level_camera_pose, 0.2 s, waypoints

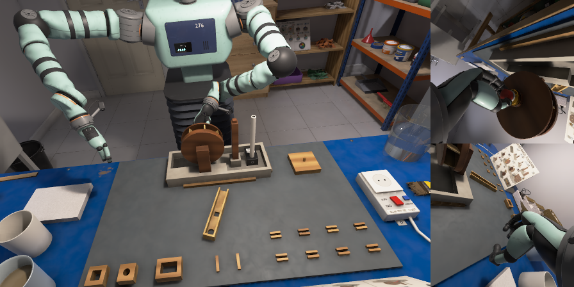R -382 500 530, 0 100 0, 63 0 -78, 21, tips 13 16 91, 14 62 91, 5 37 62. L -86 514 657, 7 -2 -100, 86 -50 7, 13, tips 11 -26 104, 18 -53 105, 4 -51 104. Base. Camera 650, -5 66 75, 100 7 0
R404625383500600500563500422021t500500500i500500500m500500500 L479629414507498400586450507013t500500500i500500500m500500500 B500500500

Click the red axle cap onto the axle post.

R404625382500600500563500422021 L479629415507498400586450507000t506480493i499512496m500503499
